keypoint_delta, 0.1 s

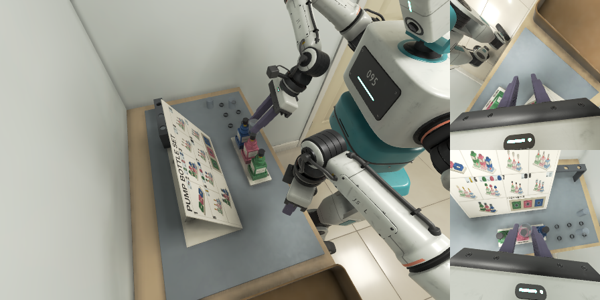R 93 536 499, -50 87 -1, -3 0 100, 35. L 175 577 233, 0 100 0, -46 0 -89, 35. Base. Camera 754, -1 81 59, 100 1 0

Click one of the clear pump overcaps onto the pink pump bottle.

R501509500500500507500500494 L500500500 B500500500
